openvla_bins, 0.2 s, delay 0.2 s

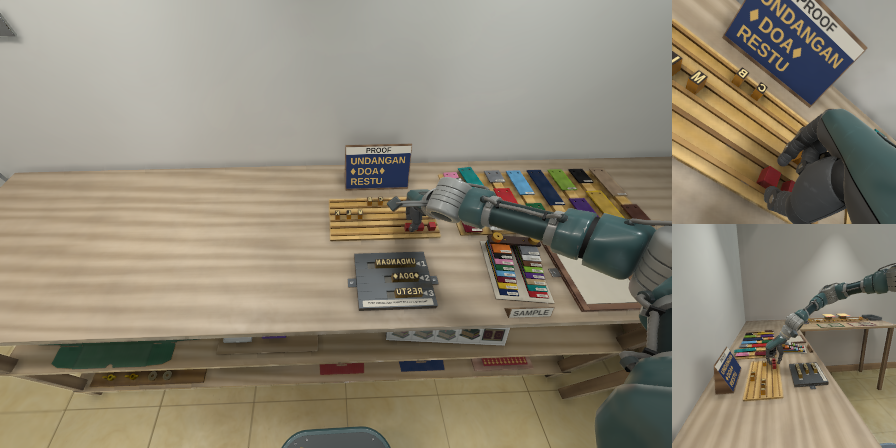R 202 -6 778, 0 62 78, -4 -78 62, 13, tips 15 27 124, 15 67 126, 7 44 74, -10 40 66, -22 39 59. Base. Camera 651, 0 -62 -78

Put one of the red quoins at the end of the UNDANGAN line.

128 128 128 128 128 128 35 128 128 128 128 128 128 128 128 128 128 128 128 128 128 128 128 128 128
